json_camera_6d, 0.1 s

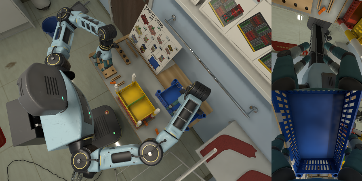R 247 72 804, -4 30 95, -82 53 -20, 112, tips 19 -76 124, 19 76 125, -19 76 125, -19 -76 125. L -196 -145 855, -29 56 78, 75 64 -18, 32, tips 19 24 131, 19 -24 131, -19 -24 131, -19 24 131. Base. Camera 1066, 4 -31 -95
{"right": {"position": [0.247, 0.072, 0.804], "rotation": [0.565, 0.792, -0.229, -0.824, 0.529, -0.205], "gripper": 0.112, "thumb": [0.019, -0.076, 0.124], "index": [0.019, 0.076, 0.125], "middle": [-0.019, 0.076, 0.125], "ring": [-0.019, -0.076, 0.125]}, "left": {"position": [-0.196, -0.145, 0.855], "rotation": [0.599, -0.529, 0.601, 0.747, 0.640, -0.180], "gripper": 0.032, "thumb": [0.019, 0.024, 0.131], "index": [0.019, -0.024, 0.131], "middle": [-0.019, -0.024, 0.131], "ring": [-0.019, 0.024, 0.131]}, "base": [0.000, 0.000, 0.000]}

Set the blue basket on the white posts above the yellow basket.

{"right": {"position": [0.242, 0.056, 0.759], "rotation": [0.661, 0.722, -0.203, -0.749, 0.621, -0.232], "gripper": 0.112, "thumb": [0.019, -0.050, 0.133], "index": [0.019, 0.035, 0.134], "middle": [-0.019, 0.035, 0.134], "ring": [-0.019, -0.035, 0.134]}, "left": {"position": [-0.196, -0.146, 0.855], "rotation": [0.599, -0.529, 0.601, 0.747, 0.640, -0.181], "gripper": 0.032, "thumb": [0.019, 0.024, 0.131], "index": [0.019, -0.024, 0.131], "middle": [-0.019, -0.023, 0.131], "ring": [-0.019, 0.024, 0.131]}, "base": [0.000, 0.000, 0.000]}
